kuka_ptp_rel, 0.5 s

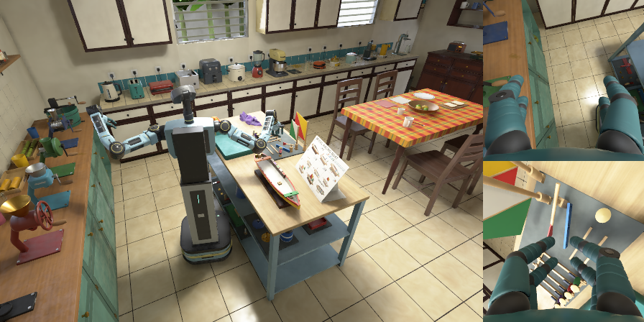R joints -37 51 68 104 -134 99 18, 259 -688 179, 15 -38 -91, -63 67 -38, 20, tips 18 -20 131, 19 17 131, -19 19 131, -19 -17 131. L joints 100 132 -57 104 -75 93 -111, 231 613 395, 62 10 -78, 7 -99 -7, 112, tips 19 66 131, 19 -66 131, -19 -66 131, -19 66 131. Torso joints 703. Base. Camera -1526 -152 1202, 81 -10 -57, -14 -99 -2

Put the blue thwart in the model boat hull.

R: PTP_REL {A1 6.54, A2 11.24, A3 -12.60, A4 -23.76, A5 10.92, A6 0.02, A7 -1.47}
R: GRIP(33.5)
R: SET_thumb({thumb_x 0.0, thumb_y 0.9, thumb_z -0.5})
